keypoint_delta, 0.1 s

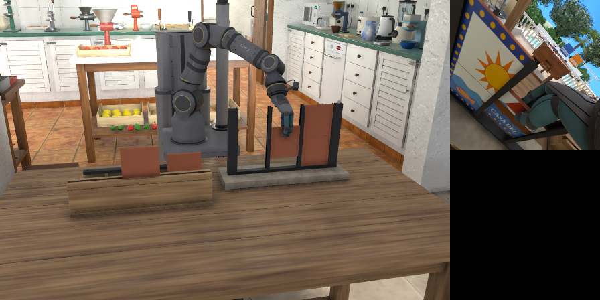R 188 407 1213, 2 100 -4, 19 -4 -98, 4, tips 12 29 104, 20 45 105, 5 46 105. Base. Camera 1339, 0 36 93, 100 -1 0

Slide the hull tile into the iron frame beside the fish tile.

R500532500501501496499501505t501511496i499494497m500495497 B500500500
